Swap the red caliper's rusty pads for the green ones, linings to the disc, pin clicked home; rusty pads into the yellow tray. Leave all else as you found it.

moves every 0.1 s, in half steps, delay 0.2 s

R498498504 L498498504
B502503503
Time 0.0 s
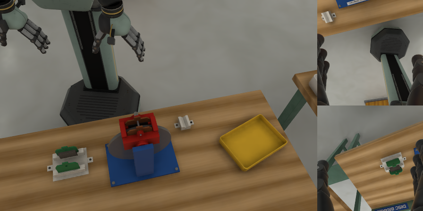C555 R381671437499600501600501491126t500425645i523574647m500574647r477574647e313584468 L467658416500600501400500508126t500576645i523426647m500426647r477426647e503580481

R498500501 B507512512
R502500499 B514524523
B521536533
L515506494 B525545541
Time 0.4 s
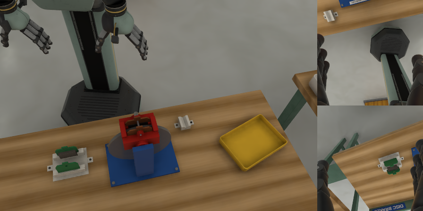C555 R385671435500600500600500494126t500425645i523574647m500574647r477574647e316584465 L471657416501600501400501506126t500576645i523426647m500426647r477426647e506580482

B528551547
B529553550
B529552549
B527548546
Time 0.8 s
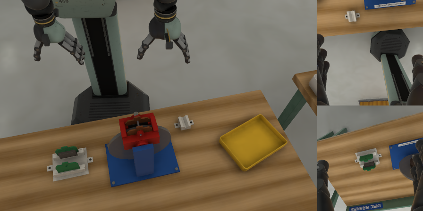C555 R420672420499600501600501507126t500425645i523574647m500574647r477574647e343584444 L508658413500600501400500492126t500576645i523426647m500426647r477426647e530580483

B523542540
B518533531
B513522521
B507510511
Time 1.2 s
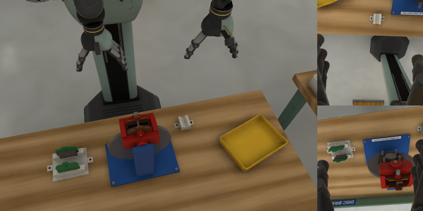C555 R455671412499600501598501520126t500425645i523574647m500574647r477574647e377584425 L543658416499600501402499479126t500576645i523426647m500426647r477426647e557580490

hold
hold
hold
hold
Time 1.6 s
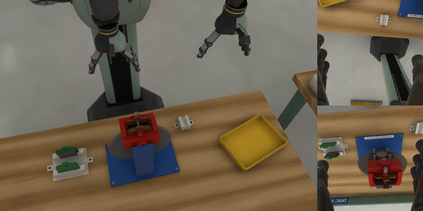C555 R461671411499600500597501523126t500425645i523574647m500574647r477574647e386584420 L549658418500600501403500477126t500576645i523426647m500426647r477426647e564580492

hold
hold
hold
hold
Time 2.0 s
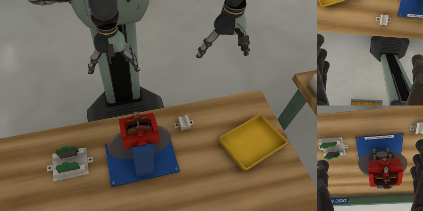C555 R462671411499600501597501523126t500425645i523574647m500574647r477574647e387584420 L550658418499600501403500477126t500576645i523426647m500426647r477426647e564580491

hold
hold
Li500497499r500497499
Li500488494r500488494
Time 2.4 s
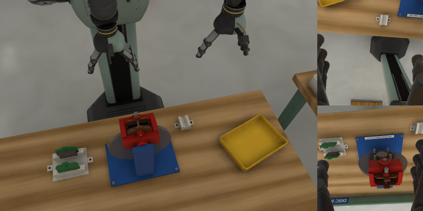C555 R461671411499600500597501523126t500425645i523574647m500574647r477574647e387584420 L549658418500600501403500477126t500576645i523426647m500426647r477426647e564580492

Li500482490r500482490
Li500481489r500481489
Li500486491r500486491
Li500490492r500490492
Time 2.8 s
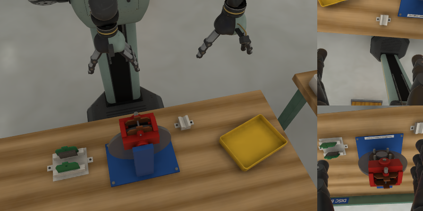C555 R462671411499600500597501523126t500425645i523574647m500574647r477574647e387584420 L550658418500600501403500477126t500576645i523413640m500426647r477413640e564580492

Li500492494r500492494
hold
hold
Ri500504499r500504499
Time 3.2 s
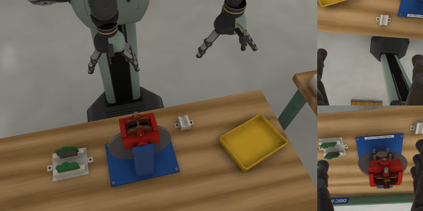C555 R462671411499600500597501523126t500425645i523574647m500574647r477574647e387584420 L549658418500600501403500477126t500576645i523398630m500426647r477398630e564580492

Ri500512494r500512494
Ri500518490r500518490
Ri500517490r500517490
Ri500514491r500514491
Ri500511492r500511492
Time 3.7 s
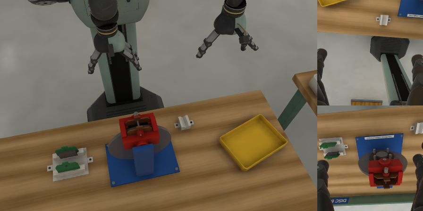C555 R462671411499600500597501523126t500425645i523584642m500574647r477584642e387584420 L549658418500600501403500477126t500576645i523398630m500426647r477398630e564580492

Ri500509493r500509493
hold
Rt500501500m500499500 Lt500499500m500501500
R496502501500498500500t500505500m500496500 L509496506498496501500t500496500m500505500e501498509
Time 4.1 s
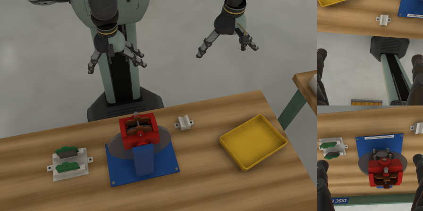C555 R462671411499600500597501523126t500424645i523600632m500574647r477600632e387584420 L549658418500600501403500477126t500576645i523398630m500426647r477398630e564580492

R492506499500496500500t500508500m500492500 L525492511495490504500t500492500m500508500e506498528
R485512496500492500500t500510500m500490500 L542490521490482507500t500490500m500510500e520508545
R481516494500488500500t500510500m500490500 L557488528487476509500t500489500m500510500e529518558
R483516493500486500500t500509500m500490500 L562492531488472511500t500491500m500510500e526518563
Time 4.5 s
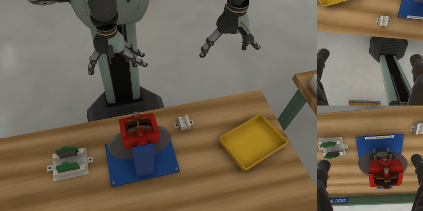C555 R461672411499600501597501524122t500429645i523603629m500569647r477603629e387584419 L552657419498600499404498473123t500571645i523398630m500431647r477398630e565580495

R481518491500486500500t500507499m500490499 L563496533488470514500t500493500m500510500e520516565
R479518491499486498500t500506499m500489499 L558502532489470515500t500494500m500511500e524526564
R477518492499486498500t500506500m500489500 L551508532490470517500t500494499m500511500e525532558
R477518489500486500500t500507500m500489500 L545516532491470519500t500493499m500511500e530540555
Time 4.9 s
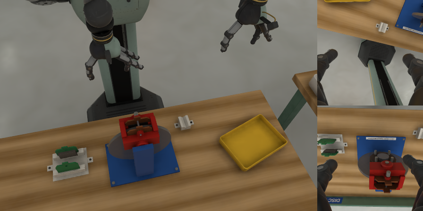C555 R457676409499600501594501534099t500440645i523603629m500556647r477603629e384586418 L566656425490599489412486455099t500560646i523398630m500444647r477398630e571584510

R479518491500486500500t500508500m500489500 L537520527491472519500t500493499m500511500e536552546
R480520492500486500500t500509500m500489500 L532528524492472520500t500492500m500512500e535558539
R480520492500488500500t500509500m500488500 L526532518494470522500t500491500m500512500e524550537
R480516490500488500500t500509500m500488500 L515532514496472522500t500491500m500512500e521546529
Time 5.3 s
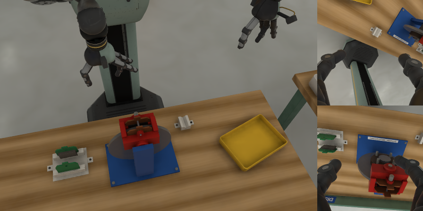C555 R453680406499600501590500544079t500446645i523603629m500543646r477603629e380588417 L576659431480595478427470438079t500553645i523398630m500457647r477398630e578593522

R477516489498486501500t500509500m500488500 L508534511498474524500t500491500m500512500
R479518491497486500500t500509500m500488500 L501538504499474526500t500491500m500512500
R480520492499486498500t500509500m500488500 L497542500502474526500t500491500m500506500
R479518491500486500500t500510500m500495500 L489540495503476528500t500490500m500506500
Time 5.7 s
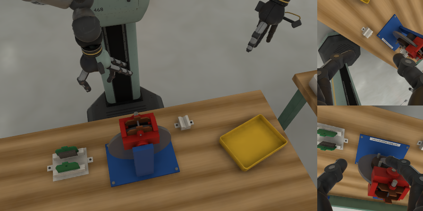C555 R449685404499600500585501553056t500456645i523603629m500529647r477603629e377590416 L580667433468590469449456426056t500544645i523398630m500471647r477398630e584606530

R479518491500488500500t500511500m500495500 L480538490504478526500t500489500m500504500
R479518491500488500500t500512500m500497500 L474538484506478528500t500488500
R479518491500486500500t500513500 L467538482508478529500t500488500
R480518492500486500500t500507499m500498499 L462534478511480529500t500495498m500509497
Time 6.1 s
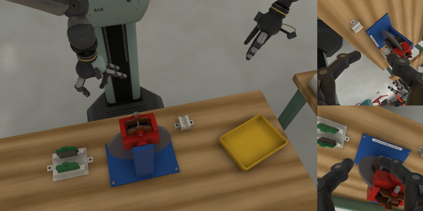C555 R445689402499600500579501561036t500466645i523603629m500520647r477603629e374592415 L578676432456582464474450418037t500534645i523398630m500479647r477398630e589621532

R480518492500486500500t500509497i500498502m500485495r500498502 L457532474513482528500t500499500m500501500
R479518491499486498500t500502499i500499500m500499500r500499500 L450530472516482528500t500498500m500499500e517560468
R479518491499486498500t500502500 L446524470516484528500t500496499m500504499e515568462
R479520491500486500500t500509498i500499501m500492497r500499501 L441522469517484527500t500487496i500502502m500518493r500502502
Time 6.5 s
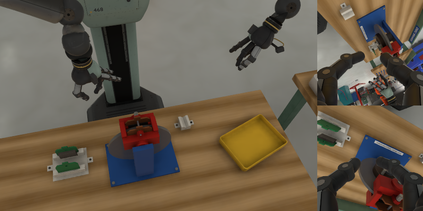C555 R441693399499600500572500570019t500477645i523603629m500514645r477603629e371595414 L570684426445574463498454411022t500525644i523398630m500485646r477398630e592632528

R480518492500488500500t500499501i500503497m500504501r500503497 L436520470522484526500t500499500i500499499m500498500r500499499
R480516492500488500500t500501501 L433514469523486525500t500500501m500492502
R479518491498486501500e494504499 L429510467525488524500e500566438
R480518490497486500500i500504496r500504496e494504499 L426508470525490521500e497544438
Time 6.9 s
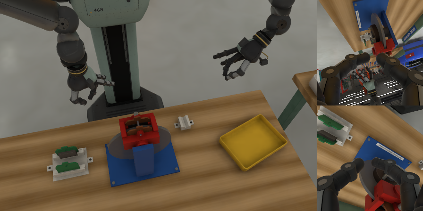C555 R437698397500600500564500577009t500483643i523599632m500509644r477599632e368597414 L558690419434567465518469407008t500518643i523399631m500493643r477399631e595646520

R480518492500486500500i500504496r500504496e490508497 L424504471528490519500e495534439
R479518491500486500500e490510497 L424502474530490518500e494524440
R479518491500486500500 L421500476532490517500e493518436
R480518492500488500500 L422496478532490514500e490514438
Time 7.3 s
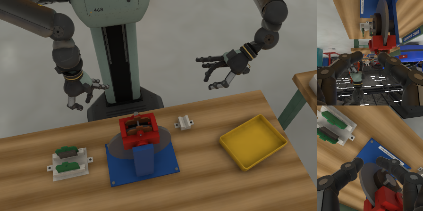C555 R433702395499600500556500583018t500481645i523599632m500517646r477599632e366599413 L542692412426562472530493405022t500521645i523399630m500481646r477399630e594657507

R480520492499488498500e485522493 L419494480533490511500e489506434
R479518491499486498500e480532490 L421490483533492508500e487496435
R479518491500486500500e483530490 L419484484535492504500e483494429
R479518491500486500500 L422478488536490501500e482488427
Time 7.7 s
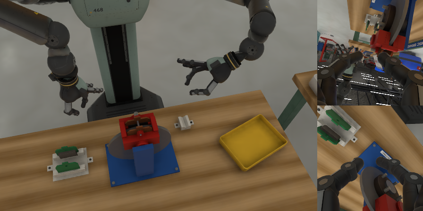C555 R428706392500600500547500588018t500481645i523599632m500517646r477599632e363602413 L525691407422559482536520409022t500521645i523399630m500481646r477399630e593660493

R481518491500486500500 L423474492536490501500e480484431
R481518491500486500500e486520495 L425470495535490497500e478472432
R480518492499488498500e483532493 L428472496533490494500e476464433
R479518491499488498500e484528495 L427474498533488491500e473458436
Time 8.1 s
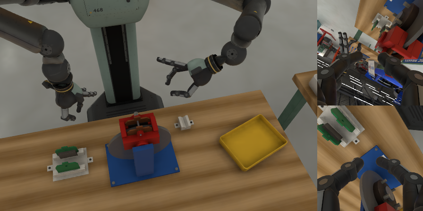C555 R424711390500600500537500593018t500481645i523599632m500517646r477599632e359606412 L507687404421561493541545421022t500521645i523399630m500481646r477399630e589657478

R479518491498486501500e490518497 L431480500532488489500e471454440
R480518492498486501500 L440484502531488485500e467446440
R481518491500486500500 L447490502528486480500e466444443
R481516491500486500500 L456496500524484478500e461450449
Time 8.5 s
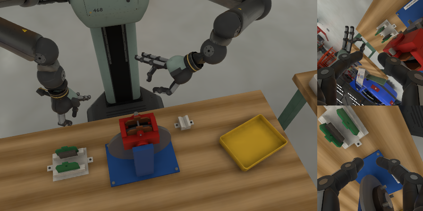C555 R420715387500600500527500596018t500481645i523599632m500517646r477599632e356612411 L492682403426567503551559438022t500521645i523399630m500481646r477399630e583648465

R481516491500486500500e489520498 L463502500521486475500e459448451
R483518493499486498500e485530496 L472504498517486473500e455438458
R481518491499488498500e486528498 L478504496515484469500e454430464
R481516491498488501500 L484506495510482470500e452428471
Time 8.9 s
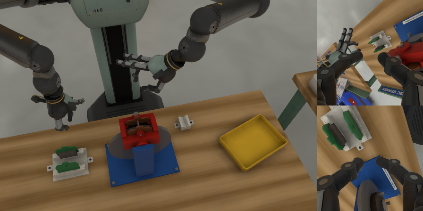C555 R416719385500600500516500599018t500481645i523599632m500517646r477599632e353615411 L483682403438577510567560456022t500521645i523399630m500481646r477399630e575636454

R483518493498486501500 L488506494510482470500e450428475
R484520492500486500500 L494508495508482470500e445436475
R484520492500486500500 L496508491505480469500e445444478
R484520492500486500500e493522497 L496510488502478469500e438438483
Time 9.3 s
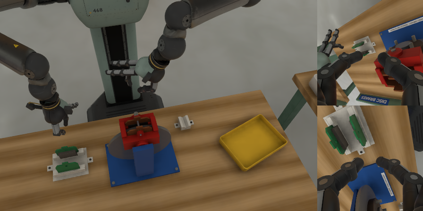C555 R412724383500600500506500600018t500481645i523599632m500517646r477599632e350619411 L479684401455589511584546472022t500521645i523399630m500481646r477399630e564620447

R486520491500486500500e489532495 L497512490500478470500e437444484
R490522490497488500500e495528494 L497512490497478472500e440462482
R494524492497488500500 L498514487497476472500e437464484
R497524492500486500500 L498518487496474474500e437472484
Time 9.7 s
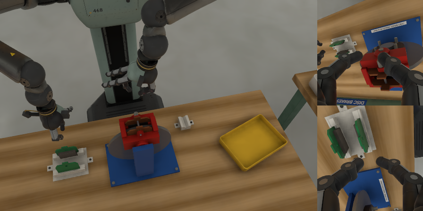C555 R408729380500600501495499600018t500481645i523599632m500517646r477599632e348623411 L479687398476597508596525487022t500521645i523399630m500481646r477399630e552608443

R497522490500486500500e507520490 L495520489494472477500e441480483
R501522492498488501500e506526491 L495520489495472484500e450482489
R503522493498488501500e506524491 L497518490497474490500e460492489
R502516496500490500500 L500514493498480494500
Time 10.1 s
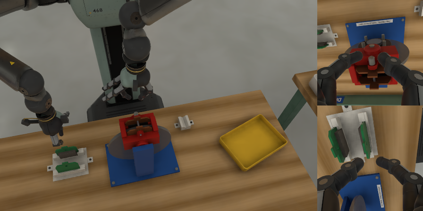C555 R407734378500600500485500599018t500481645i523599632m500517646r477599632e349627410 L478691395494600502600505506022t500521645i523399630m500481646r477399630e539601440

R503512498500492500500 L502510496498486497500
R503506500
hold
R501498502 L501498504
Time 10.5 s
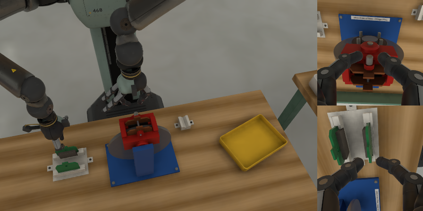C555 R407739376500600500477500597018t500481645i523599632m500517646r477599632e350631408 L478695392500600500597500522022t500521645i523399630m500481646r477399630e533600438

hold
hold
hold
R502498503
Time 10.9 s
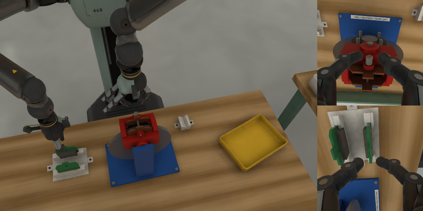C555 R407739376500600500477500597018t500481645i523599632m500517646r477599632e350631408 L478695392500600500597500523022t500521645i523399630m500481646r477399630e533601438

R504496505 L504498505
hold
hold
hold
L505508489
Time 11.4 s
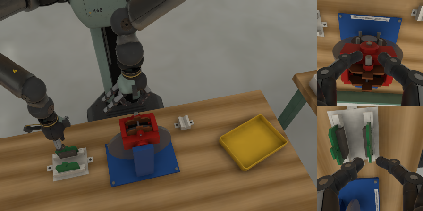C555 R407739376500600500477500597018t500481645i523599632m500517646r477599632e350631408 L478695393500600500597500523022t500521645i523399630m500481646r477399630e534601438

L507516475
L507520473
L505522476498498501500
L503526488
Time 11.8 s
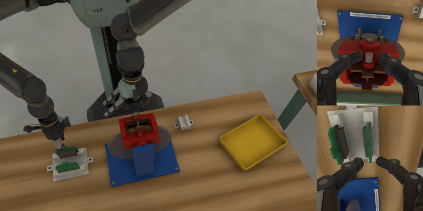C555 R407739376500600500477500597018t500481645i523599632m500517646r477599632e350631408 L479697389500600500597500523022t500521645i523399630m500481646r477399630e533602437

L502524496
L503512500
hold
L501498502500500500500
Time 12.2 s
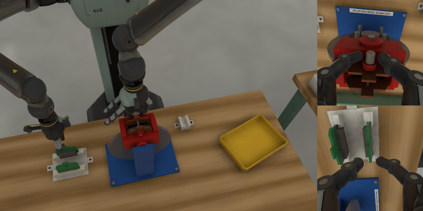C555 R408739376500600500477500597018t500481645i523599632m500517646r477599632e350631408 L479703386500600500597500523022t500521645i523399630m500481646r477399630e532606435

hold
hold
Lt500499500m500501500
Lt500496500m500504500
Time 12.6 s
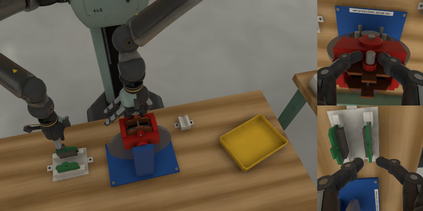C555 R407739376500600500477500597018t500481645i523599632m500517646r477599632e350631408 L479703386500600500597500523022t500521645i523399630m500481646r477399630e532606435

hold
Lt500496500m500504500
Lt500496500m500504500
Lt500496500m500504500
Lt500496500m500504500
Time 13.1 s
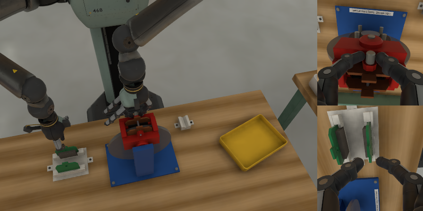C555 R407739376500600500477500597018t500481645i523599632m500517646r477599632e350631408 L479703386500600500597500523014t500517645i523399630m500485646r477399630e532606435

Lt500499500m500501500
Lt500490495i500501500m500517492r500501500
Lt500480490i500503503m500531482r500503503
Lt500473484i500506505m500539473r500506505
Lt500474485i500506505m500538474r500506505
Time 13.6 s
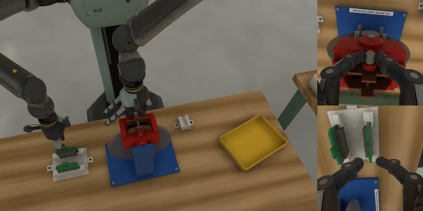C555 R407739376500600500477500597018t500481645i523599632m500517646r477599632e350631408 L479703386500600500597500523009t500514644i523401632m500488646r477401632e532606435

L501496504i500506505r500506505
L500496510i500506504r500506504
L497496517
L493496532t500475486i500503502r500503502
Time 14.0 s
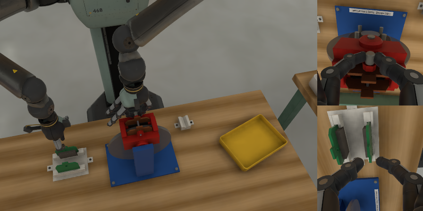C555 R408739376500600500477500597018t500481645i523599632m500517646r477599632e350631408 L479703386500600500597500523007t500513644i523407638m500489646r477407638e532606435

L491496546i500505503r500505503
L490496554
L489496557e509494506
L488498558i500503501m500538474r500503501e507492507
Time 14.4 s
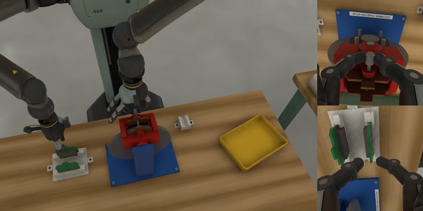C555 R408739376500600500477500597018t500481645i523599632m500517646r477599632e350631408 L478703390500600499597500524007t500513644i523413641m500489646r477413641e534606435

L486498559
L487496567i500503501r500503501
L492502570i500504502r500504502
L519514570i500505502r500505502
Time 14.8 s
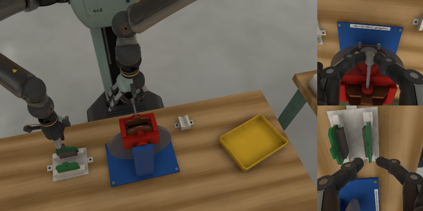C555 R407739377500600500477500597018t500481645i523599632m500517646r477599632e350631408 L475702402500600500597500523007t500513643i523417643m500489646r477417643e536604437

L549526568
L571538560e568518525
L576546551e566522526
L578554542e565532525
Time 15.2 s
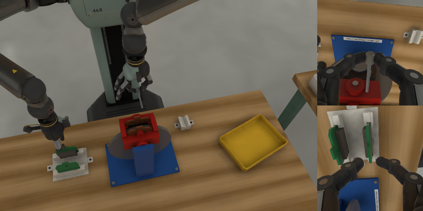C555 R407739376500600500477500597018t500481645i523599632m500517646r477599632e350631408 L481707417500600500597500523007t500513643i523422645m500489646r477422645e544606440

L573560533e562540524
L576564529e559544527
L576564526e558544529
L574566528e555546532
